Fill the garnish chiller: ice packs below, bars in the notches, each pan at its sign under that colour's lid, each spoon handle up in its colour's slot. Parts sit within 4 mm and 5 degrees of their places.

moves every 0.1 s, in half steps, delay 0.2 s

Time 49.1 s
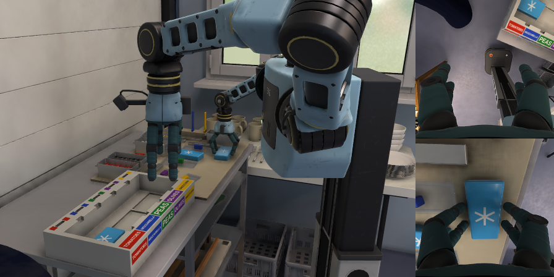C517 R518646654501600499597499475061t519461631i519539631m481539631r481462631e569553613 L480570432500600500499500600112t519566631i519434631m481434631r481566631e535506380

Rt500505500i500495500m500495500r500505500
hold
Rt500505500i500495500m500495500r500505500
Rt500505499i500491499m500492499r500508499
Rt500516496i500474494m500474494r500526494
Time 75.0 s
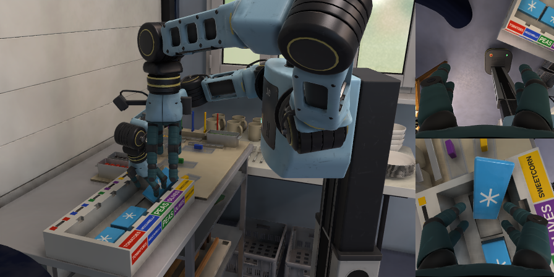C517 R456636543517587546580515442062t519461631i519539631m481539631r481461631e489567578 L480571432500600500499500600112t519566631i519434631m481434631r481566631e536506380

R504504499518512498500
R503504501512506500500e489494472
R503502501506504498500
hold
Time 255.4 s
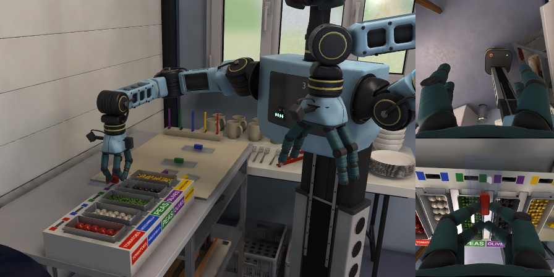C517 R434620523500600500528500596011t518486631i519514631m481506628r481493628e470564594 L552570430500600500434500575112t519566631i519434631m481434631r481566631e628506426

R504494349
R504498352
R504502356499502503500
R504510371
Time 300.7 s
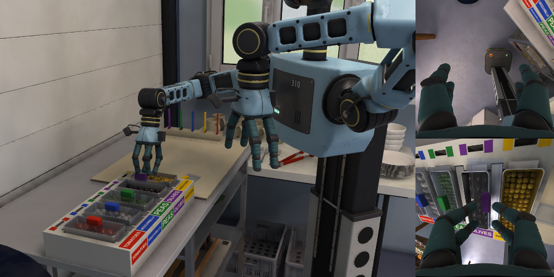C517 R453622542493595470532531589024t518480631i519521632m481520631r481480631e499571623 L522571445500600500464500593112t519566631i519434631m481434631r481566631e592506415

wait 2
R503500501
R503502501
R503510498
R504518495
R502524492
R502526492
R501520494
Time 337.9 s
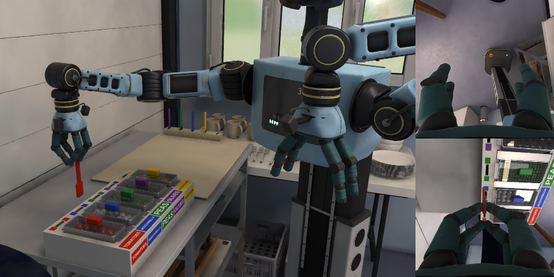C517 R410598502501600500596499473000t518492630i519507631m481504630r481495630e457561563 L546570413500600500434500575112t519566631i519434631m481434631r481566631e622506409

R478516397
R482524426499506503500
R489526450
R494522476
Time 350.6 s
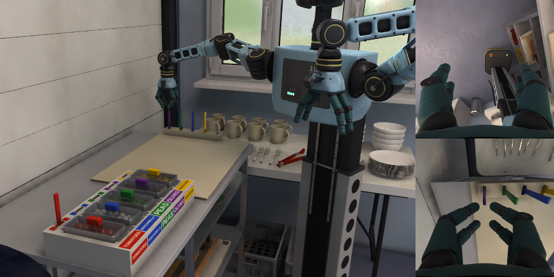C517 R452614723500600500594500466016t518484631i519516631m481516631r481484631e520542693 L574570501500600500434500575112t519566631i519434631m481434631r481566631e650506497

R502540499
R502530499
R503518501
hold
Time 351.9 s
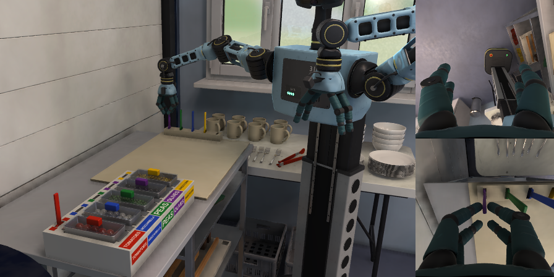C517 R452622723500600500594500467006t518489631i519511631m481512631r481489631e518544692 L574570501500600500434500575112t519566631i519434631m481434631r481566631e650506497

Rt500499499i500500499m500496500r500504500
Ri500500499m500496500
Rt500508497i500489496m500491496r500509496
Rt500520490i500471484m500474484r500526483
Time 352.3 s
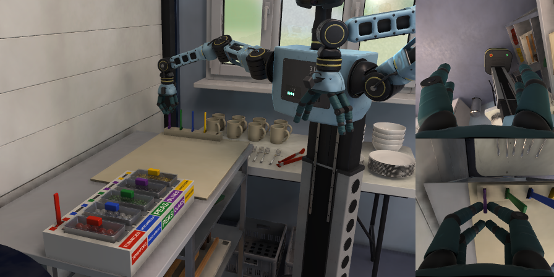C517 R452622723500600500594500467004t519490632i519511632m481508631r481494631e518544693 L574570501500600500434500575112t519566631i519434631m481434631r481566631e650506497

Rt500530481i500459468m500462468r500539466
R503494498t500531478i500456462m500459462r500541461
R503482498t500530479m500460463r500540462
R502466499
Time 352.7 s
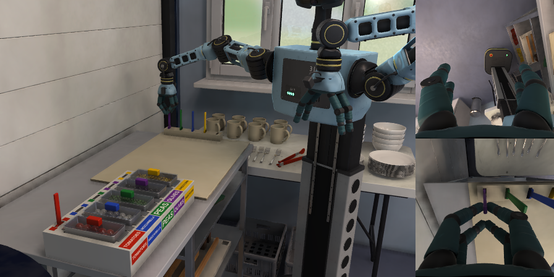C517 R452622723500600500594500467000t519493630i519509631m481506630r481496630e518544693 L574570501500600500434500575112t519566631i519434631m481434631r481566631e650506497

R503448501m500461464
R503436501
R504436499
R503446498
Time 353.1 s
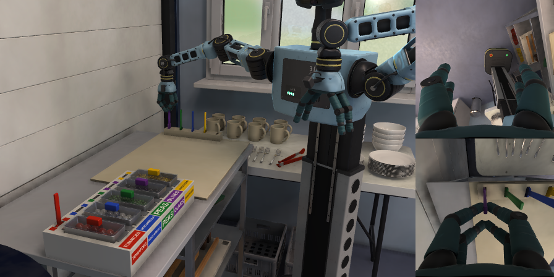C517 R452618723500600500594500467000t519493630i519509631m481505630r481496630e519543693 L574570501500600500434500575112t519566631i519434631m481434631r481566631e650506497

R503464498
R503480501
hold
hold
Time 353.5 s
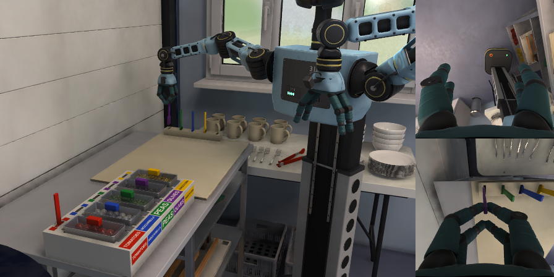C517 R452609723500600500594500467000t518494630i519509631m481505630r481496630e521540693 L574570501500600500434500575112t519566631i519434631m481434631r481566631e650506497

hold
B501501500
B508506499
B520514499
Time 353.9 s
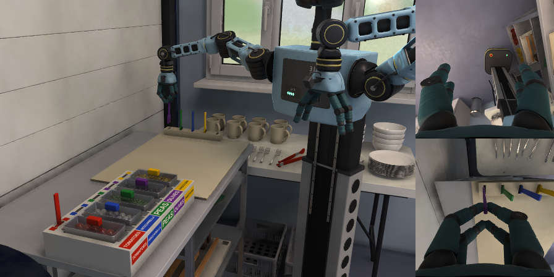C517 R452608723500600500594500467000t518494630i519509631m481505630r481496630e521540693 L574570501500600500434500575112t519566631i519434631m481434631r481566631e650506497

B532522498
B538527498
B536526497
B528520498
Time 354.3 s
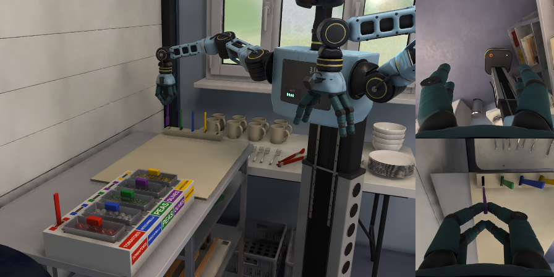C517 R450608714500600499594500467000t519494630i519509631m481505630r481496630e520539684 L571570491500600499434500575112t519566631i519434631m481434631r481566631e648506488

B514510499
hold
hold
hold
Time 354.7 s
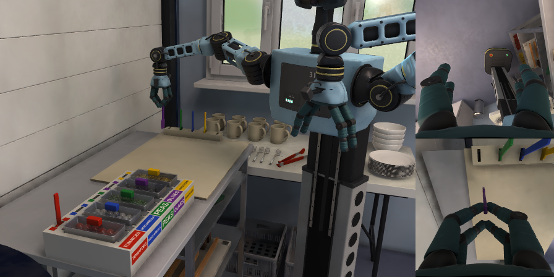C517 R447607699500600501594500466000t518494630i519509631m481505630r481496630e517540670 L567571475500600501434500575112t519566631i519434631m481434631r481566631e644506473

hold
hold
hold
hold
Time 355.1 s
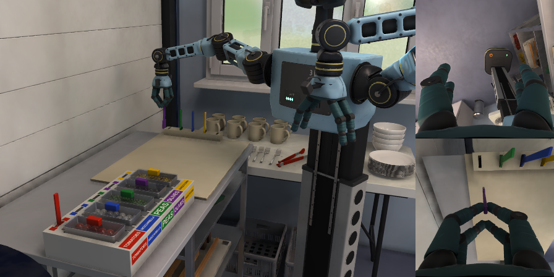C517 R448609703500600500594500466000t519494630i519509631m481505630r481496630e517540671 L568570479500600500434500575112t519566631i519434631m481434631r481566631e643506474

hold
hold
hold
hold
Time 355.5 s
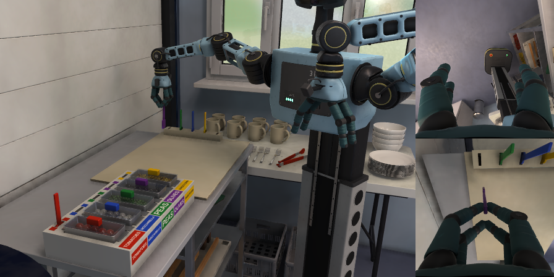C517 R448608702500600500594500466000t518494630i519509631m481505630r481496630e517540671 L568570478500600500434500575112t519566631i519434631m481434631r481566631e643506473

hold
hold
R500488481
R496480457
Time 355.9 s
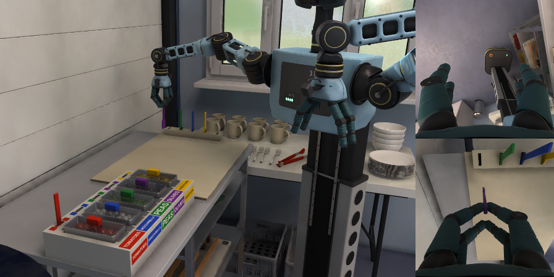C517 R448608702500600500594500466000t518494630i519509631m481505630r481496630e517540671 L568571478500600500434500575112t519566631i519434631m481434631r481566631e644506473

R491476420
R487478389
R485482367
R484486358
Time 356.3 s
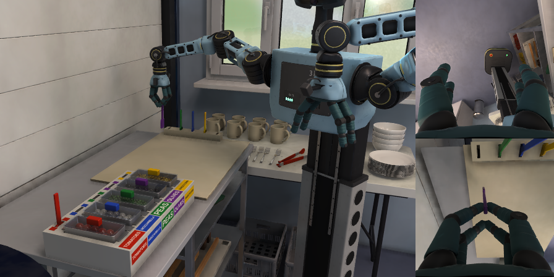C517 R446606694500600500594500466000t518494630i519509631m481505630r481496630e518537671 L567570478500600500434500575112t519566631i519434631m481434631r481566631e643506473

R482490352
R482492352e481504493
R482492352
R482492352
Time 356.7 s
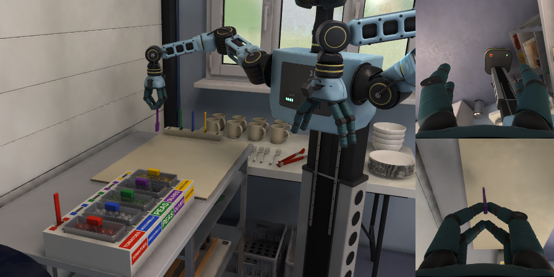C517 R443604672500600501594501466000t518494630i519509631m481505630r481496630e519534670 L568570478500600500434500575112t519566631i519434631m481434631r481566631e643506473

R482490352t500529480i500457461
R482492352
R482492352
R483492353
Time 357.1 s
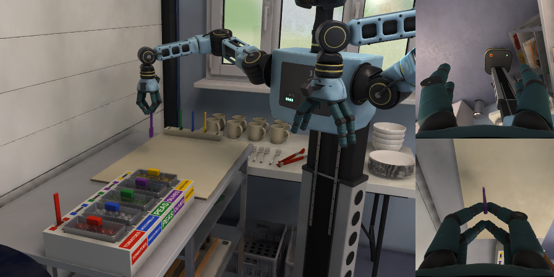C517 R440603649500600501594500466000t518493630i519509631m481505630r481496630e514536669 L567570478500600500434500575112t519566631i519434631m481434631r481566631e643506474

R483492353
R483492353498498501500
R482492352
R482490352
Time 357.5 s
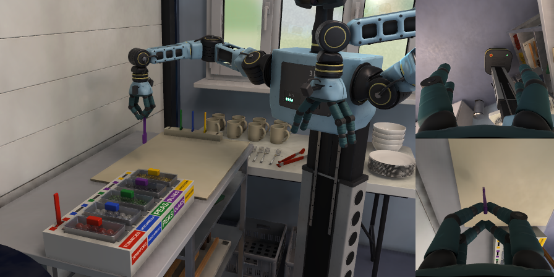C517 R436602626500600501594500467000t518493630i519509631m481505630r481496630e504541664 L567570478500600500434500575112t519566631i519434631m481434631r481566631e643506474

R482490352
R483492353e426572398
R483492353
R482490352
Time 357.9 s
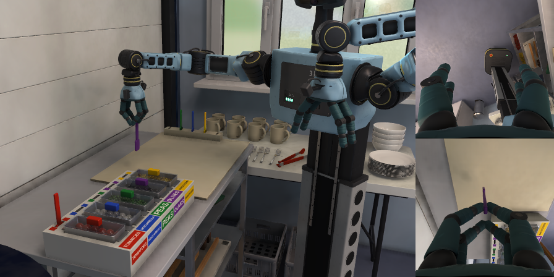C517 R433601602500600500595500467000t518493630i519509631m481505630r481496630e492554653 L567570478500600500434500575112t519566631i519434631m481434631r481566631e644506474

R482490352
R484490351
R484492351
R483494353
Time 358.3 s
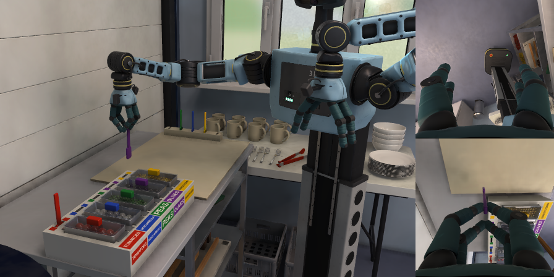C517 R429600579500600500594500467000t518493630i519509631m481505630r481496630e482563635 L567570478500600500434500575112t519566631i519434631m481434631r481566631e644506474

R482496356
R484500362
R487508377
R489514395
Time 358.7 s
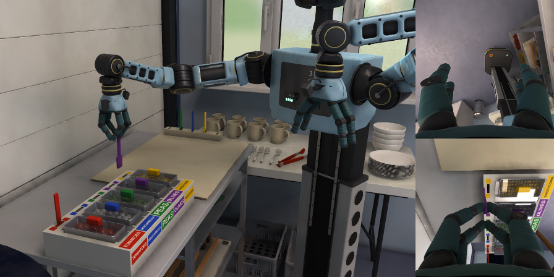C517 R426599556501600500594499467000t518493630i519509631m481505630r481496630e477563612 L568571478500600500434500575112t519566631i519434631m481434631r481566631e644506474

R493522423
R493526449
R495520474
hold
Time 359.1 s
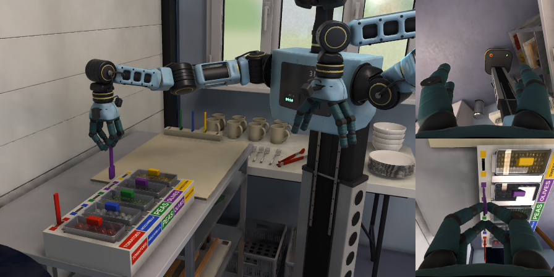C517 R424601539500600501595500467000t518493630i519509631m481505630r481496630e479559593 L568571477500600500434500575112t519566631i519434631m481434631r481566631e644506474

hold
hold
R504500502
R504500502
hold
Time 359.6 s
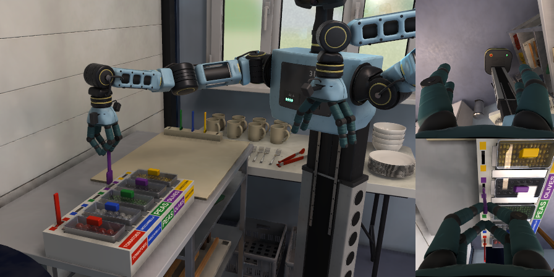C517 R423603537500600500595500467000t518493630i519509631m481505630r481496630e480559588 L568570478500600500434500575112t519566631i519434631m481434631r481566631e644506474

hold
hold
hold
R503500505
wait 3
R502498503
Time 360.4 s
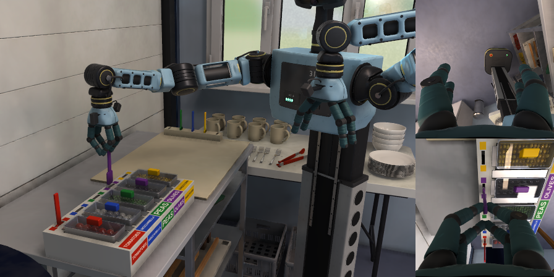C517 R424604537499600500595501467000t518493630i519509631m481505630r481496630e480559589 L568571478500600500434500575112t519566631i519434631m481434631r481566631e644506474

hold
Rt500528481i500457460
hold
R504500507499500498500
R507500510
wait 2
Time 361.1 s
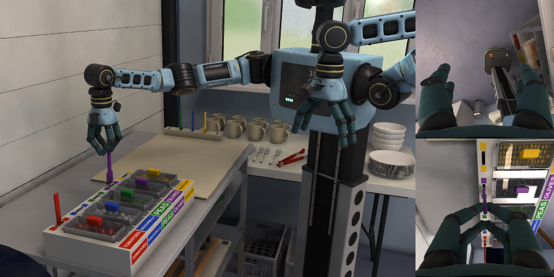C517 R423604537500600500595500467000t518493630i519508630m481505630r481496630e480559589 L568571478500600500434500575112t519566631i519434631m481434631r481566631e644506474

R503502505
R502504503
R502512503499500498500
R501518504
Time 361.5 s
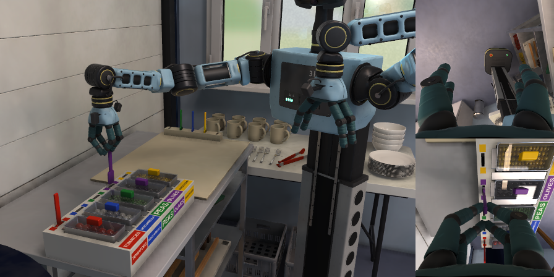C517 R424604538500600500595500467000t518493630i519508630m481505630r481496630e479560590 L568570478500600500434500575112t519566631i519434631m481434631r481566631e644506474

R501528504498498497500
R498536504498498497500
R498542504
R499544503499500498500
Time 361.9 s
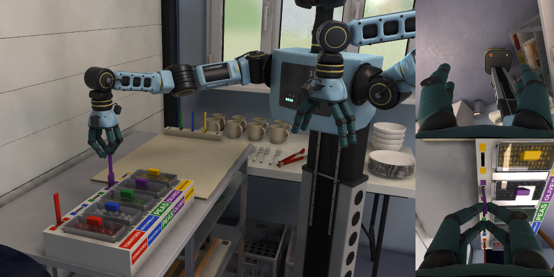C517 R424607538501600499595498468000t518493630i519508630m481505630r481496630e479561590 L568571478500600500434500575112t519566631i519434631m481434631r481566631e644506474

R502540503499500498500
R504532502
R504522502
hold
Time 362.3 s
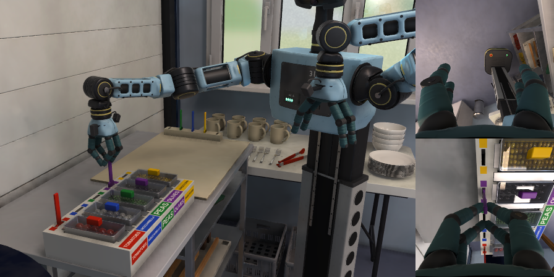C517 R423613538503600498595497468000t518493630i519508630m481505630r481496630e480563589 L568571478500600500434500575112t519566631i519434631m481434631r481566631e644506474

hold
hold
Rt500522487i500464473m500468475r500533474
R502498503t500508496i500486493m500487493r500513493
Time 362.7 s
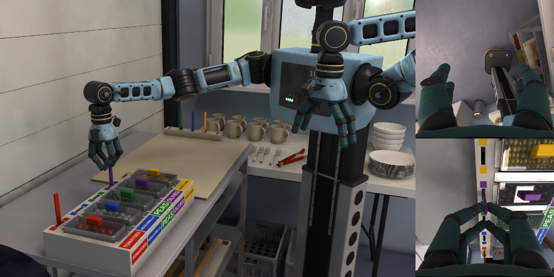C517 R423616538503600498595496468000t518493630i519508630m481505630r481496630e480564589 L568570478500600500434500575112t519566631i519434631m481434631r481566631e644506474

Rt500499500i500501500m500501500r500499500
R502494503t500497500i500503500m500503500r500497500
R502474503t500495500i500505500m500505500r500495500
R504452507t500498500i500501500m500502500
R511442538t500495500i500505500m500506500r500492500
R520446575501500502500i500503500r500493500
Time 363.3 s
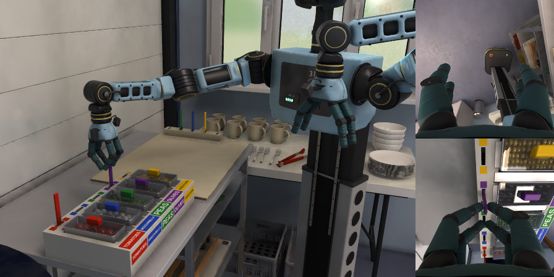C517 R423615539503600498595496468006t519490630i519512631m481509630r481493631e480564589 L568571478500600500434500575112t519566631i519434631m481434631r481566631e644506474

R528462613m500505500
R534480636501502502500t500498501m500503501
R539492647r500498501
R540496648503502501500
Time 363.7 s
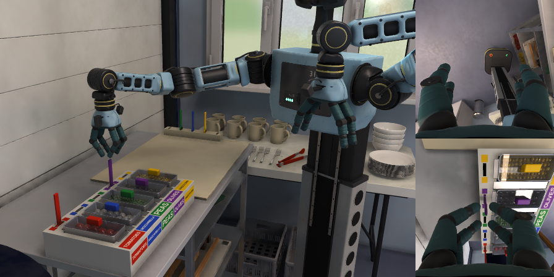C517 R425607547502600498595497468014t519485630i519515631m481514630r481486631e478564602 L568571477500600500434500575112t519566631i519434631m481434631r481566631e644506474

R540498648503500501500m500501500
R540498648503500501500
R540498648503500501500
R540498648
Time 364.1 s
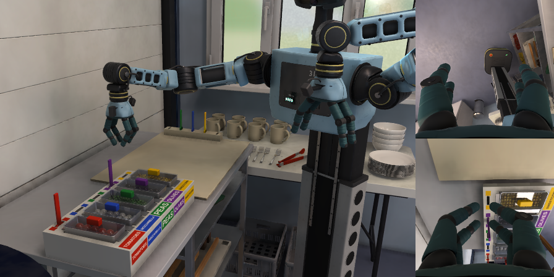C517 R430606570501600499594499467015t519484631i519516631m481516631r481484631e480566627 L568570478500600500434500575112t519566631i519434631m481434631r481566631e644506474

R540498648
R539498647502500499500
R539498647502502499500
R539498647
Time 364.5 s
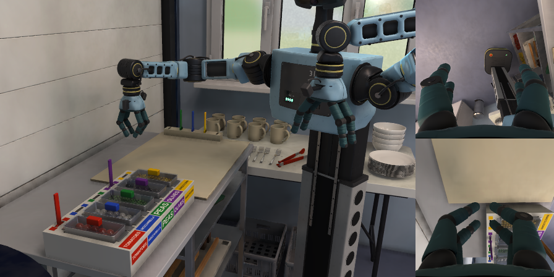C517 R436607593500600499594500467015t519484631i519516631m481516631r481484632e489559649 L568570478500600500434500575112t519566631i519434631m481434631r481566631e644506473

R539496647
R539496647
R539496647
R539498647e580442531
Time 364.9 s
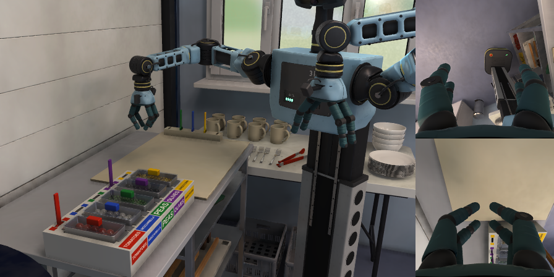C517 R441607616500600500594500466015t519484631i519516631m481516631r481484632e502542662 L568570478500600500434500575112t519566631i519434631m481434631r481566631e644506473

R537498645500502500500e574456526
R537498645e570470523
R539498647
R539500647
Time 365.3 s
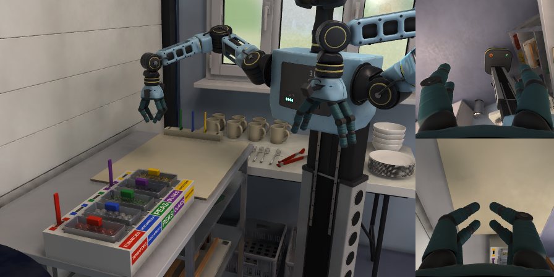C517 R447607639500600500594500466015t519484631i519516631m481516631r481484632e515531668 L568570478500600500434500575112t519566631i519434631m481434631r481566631e643506473

R539500647503502501500
R537498645
R537498645
R537498645
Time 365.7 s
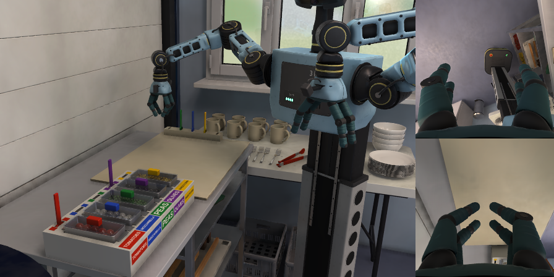C517 R452607662500600499594500465015t519484631i519516631m481516631r481484632e525528671 L568570478500600500434500575112t519566631i519434631m481434631r481566631e643506473

R537500645e519518511
R539502644e512524511
R538504642502502499500e504530509
R536508636
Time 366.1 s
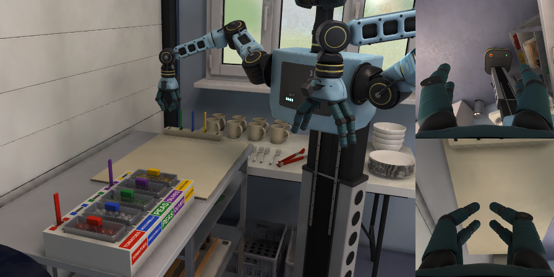C517 R458607686500600500594500465015t519484631i519516631m481516631r481484632e530529672 L568570478500600500434500575112t519566631i519434631m481434631r481566631e643506473

R532514622
R526520602
R520524575
R513526549
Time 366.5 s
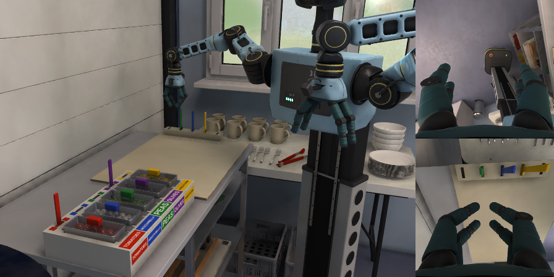C517 R463608708500600499593500464015t519484631i519516631m481516631r481484632e529534674 L568570478500600500434500575112t519566631i519434631m481434631r481566631e643506473

R509520528
hold
hold
hold
